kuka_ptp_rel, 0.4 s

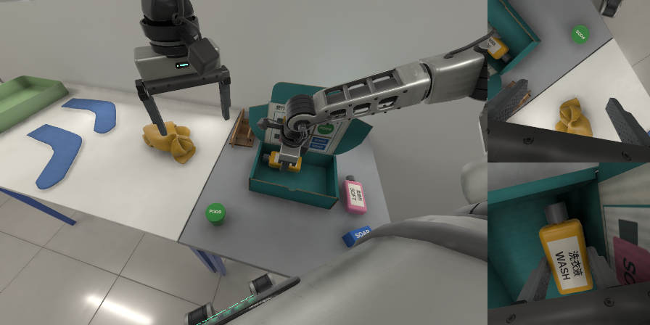R joints 99 62 -124 119 -112 67 12, 394 -291 847, 16 -13 -98, 77 -61 21, 50. L joints 111 5 -93 85 -69 91 -101, 401 -51 1068, 0 0 -100, 0 100 0, 110. Torso joints 407. Base. Head -23 50. Camera 111 -29 1275, 59 -25 -77, -38 -92 0

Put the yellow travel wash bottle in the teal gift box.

R: PTP_REL {A1 -2.51, A2 -1.03, A3 -0.55, A4 -1.09, A5 -2.80, A6 -1.83, A7 1.68}
R: GRIP(64.7)
